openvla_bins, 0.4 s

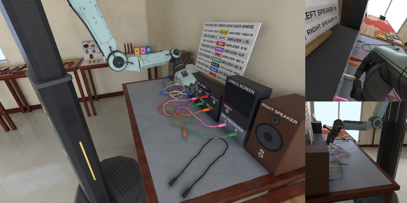R 254 -46 906, 40 78 48, 13 47 -87, 0, tips 20 46 128, 25 64 130, 8 54 76, -13 51 68. Base. Camera 1310, -6 -87 -49

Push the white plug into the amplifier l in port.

121 132 127 128 128 128 1 128 128 128 128 128 128 128 128 128 128 128 128 128 128 128
